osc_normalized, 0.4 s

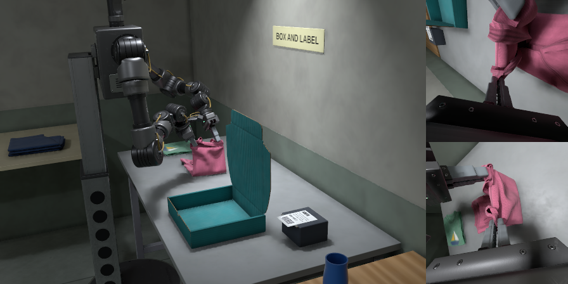R 343 -28 163, 44 35 -83, 0 -92 -39, 5. L 462 -13 160, 23 -56 -80, 1 82 -57, 4. Base. Camera -90 -1913 781, 26 92 -30, 96 -28 -4

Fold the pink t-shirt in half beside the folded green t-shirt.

[-0.003, -0.059, 0.004, 0.002, 0.000, -0.040, 0.95, -0.001, -0.080, 0.001, 0.000, 0.001, -0.046, 0.95, -0.004, 0.000, 0.026]
